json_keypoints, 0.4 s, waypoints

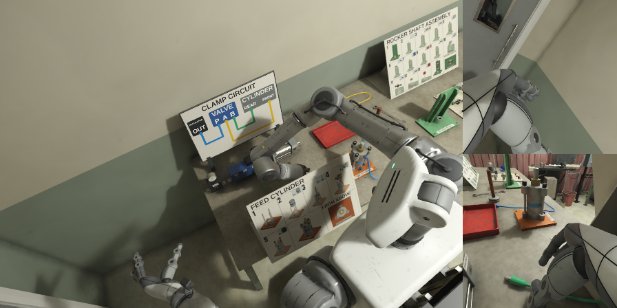R 511 -107 879, 34 -36 -87, -73 -69 0, 13, tips 16 30 122, 18 72 124, 7 47 80, -11 44 72. L 390 496 1231, 89 -32 -32, -34 -94 1, 104, tips 9 10 133, 25 -112 135, 6 -113 135, -11 -113 131. Base. Camera 28 326 1990, 55 -18 -82, -54 -83 -17
{"right": {"points": [470.5, -64.1, 983.1, 523.7, -95.9, 879.0, 499.3, -118.8, 878.9], "thumb": [16.3, 30.0, 122.2], "index": [18.0, 72.1, 123.8], "middle": [7.1, 47.2, 79.8], "ring": [-10.7, 43.6, 71.6]}, "left": {"points": [283.2, 534.4, 1269.4, 369.3, 437.6, 1231.3, 411.0, 554.1, 1230.6], "thumb": [8.8, 9.9, 133.1], "index": [24.9, -112.5, 134.8], "middle": [6.5, -112.5, 135.3], "ring": [-11.4, -113.3, 131.3]}, "base": [0.0, 0.0, 0.000]}

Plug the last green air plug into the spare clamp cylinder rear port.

{"right": {"points": [496.5, -94.7, 930.1, 550.0, -123.1, 825.2, 527.2, -147.5, 825.5], "thumb": [16.6, 30.4, 121.4], "middle": [7.1, 47.3, 79.6], "ring": [-10.7, 43.6, 71.2]}, "left": {"points": [283.2, 534.1, 1269.3, 369.4, 437.4, 1231.2, 411.0, 553.9, 1230.6]}}
